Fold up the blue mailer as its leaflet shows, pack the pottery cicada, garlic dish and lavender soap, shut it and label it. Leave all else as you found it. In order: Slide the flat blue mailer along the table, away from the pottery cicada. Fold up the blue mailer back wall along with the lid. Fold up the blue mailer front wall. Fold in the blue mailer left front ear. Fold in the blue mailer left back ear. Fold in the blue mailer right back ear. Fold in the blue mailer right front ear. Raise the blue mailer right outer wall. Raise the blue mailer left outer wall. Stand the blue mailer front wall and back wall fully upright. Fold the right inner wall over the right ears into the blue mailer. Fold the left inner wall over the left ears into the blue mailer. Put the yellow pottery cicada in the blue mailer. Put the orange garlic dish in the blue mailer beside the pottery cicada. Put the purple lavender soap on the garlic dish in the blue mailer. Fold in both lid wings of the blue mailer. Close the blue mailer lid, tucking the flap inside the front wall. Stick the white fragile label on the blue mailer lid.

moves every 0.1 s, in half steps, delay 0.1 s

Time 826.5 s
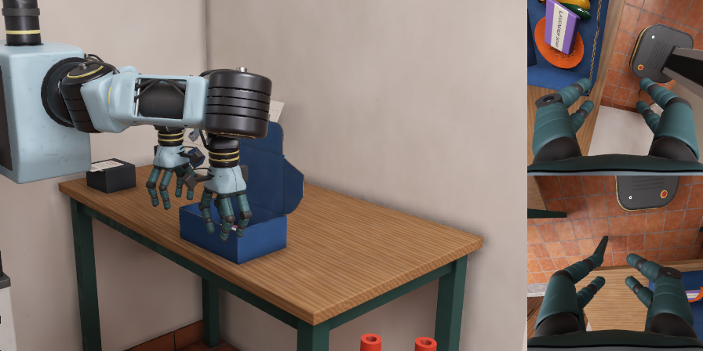C516 R483617553500600500440500580029t519477631i519523631m481523631r481477631e492542480 L448622620500600500444500417063t519540632i519461631m481460631r481540631e387555665

hold
hold
hold
hold
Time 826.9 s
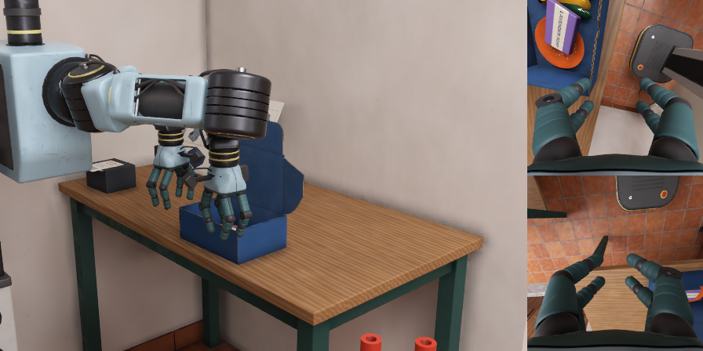C516 R483617553500600500441500580029t519477631i519523631m481523631r481477631e492542480 L448622620500600501444500417063t519540632i519461631m481460631r481540631e387554665

hold
R528472534502470500500 L498488528496534492500t500489500i500512500m500512500r500488500
R556446564504438500500 L498478552494568484500
R578426590504414502500 L498470574492592478500t500489500i500512500m500512500r500488500
